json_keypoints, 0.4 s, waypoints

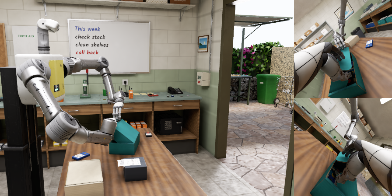R 432 41 139, 6 60 -79, -18 79 59, 82, tips 11 2 134, 25 100 135, 7 100 135, -11 101 131. L 436 235 161, 5 -39 -92, -2 92 -39, 53, tips 13 -17 134, 25 -86 135, 6 -88 135, -12 -99 131. Base. Camera 687 -1429 619, -2 98 -17, 100 2 0
{"right": {"points": [424.8, -31.4, 234.0, 441.4, 0.8, 108.9, 423.1, 81.2, 168.5], "thumb": [10.7, 2.2, 133.7], "index": [25.1, 100.3, 135.1], "middle": [6.7, 99.9, 135.3], "ring": [-11.5, 100.7, 131.1]}, "left": {"points": [429.5, 282.4, 271.1, 435.3, 268.8, 146.5, 436.6, 201.6, 175.4], "thumb": [13.2, -17.5, 133.7], "index": [24.6, -85.9, 134.9], "middle": [6.1, -87.7, 134.9], "ring": [-11.7, -98.9, 131.3]}, "base": [0.0, 0.0, 0.000]}

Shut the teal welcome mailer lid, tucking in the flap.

{"right": {"points": [425.2, -31.3, 233.5, 441.5, 0.6, 108.2, 423.7, 81.1, 167.6], "thumb": [11.0, 2.4, 134.1], "index": [25.1, 100.5, 135.1], "middle": [6.3, 99.3, 135.3], "ring": [-11.5, 96.1, 131.8]}, "left": {"points": [425.0, 259.8, 294.9, 425.0, 261.0, 171.9, 439.7, 210.2, 183.2], "thumb": [13.5, -26.1, 132.3], "index": [24.3, -79.9, 135.1], "middle": [6.1, -82.7, 134.7], "ring": [-11.7, -91.0, 131.3]}}
